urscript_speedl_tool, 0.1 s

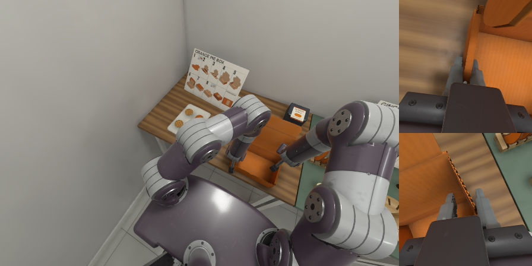R 427 667 312, 45 79 42, 73 -6 -68, 35. L 208 799 370, 23 88 41, 87 0 -49, 13. Base. Camera 837, 0 84 54, 100 0 0

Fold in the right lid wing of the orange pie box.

speedl(in_tool([0.002, 0.049, -0.088, 0.74, -0.01, -0.50]), a=5) # right
rq_move(161) # right
speedl(in_tool([0.000, 0.000, 0.000, 0.00, 0.00, 0.00]), a=5) # left
rq_move(232) # left
set_base([0.000, 0.000, 0.00])
